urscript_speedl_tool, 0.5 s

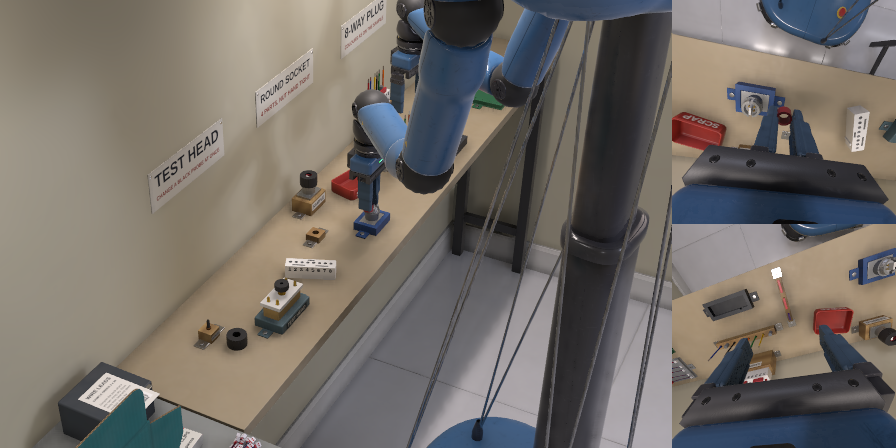R 173 1120 2187, 0 100 0, -57 0 -82, 94. L 74 1224 1910, -1 100 0, -47 -1 -88, 20. Base. Camera 1321, 0 56 83, 100 0 0

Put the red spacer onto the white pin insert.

speedl(in_tool([0.000, 0.000, 0.000, 0.00, 0.00, 0.00]), a=5) # right
rq_move(0) # right
speedl(in_tool([-0.028, -0.093, 0.021, 0.00, 0.00, 0.00]), a=5) # left
rq_move(255) # left
set_base([0.000, 0.000, 0.000])
